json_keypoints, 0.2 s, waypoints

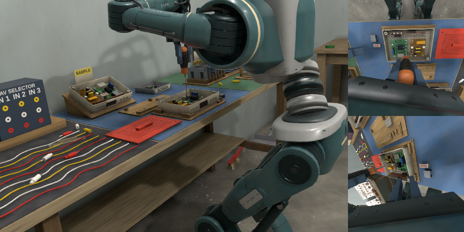R 344 -187 118, 0 67 -75, -1 -75 -67, 20. L 371 -34 178, -1 -1 -100, 26 97 -1, 29. Base. Camera -381 975 376, 60 -74 -31, -79 -61 -8
{"right": {"points": [343.6, -267.2, 207.5, 343.8, -172.4, 131.3, 343.5, -202.3, 104.7]}, "left": {"points": [372.1, -32.9, 297.9, 377.1, -10.5, 177.6, 364.5, -57.6, 178.2]}, "base": [0.0, 0.0, 0.000]}

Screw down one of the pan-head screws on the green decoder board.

{"left": {"points": [370.8, -34.6, 297.9, 367.7, -25.4, 177.8, 372.0, -45.0, 177.9]}, "base": [-0.1, 0.0, 0.000]}
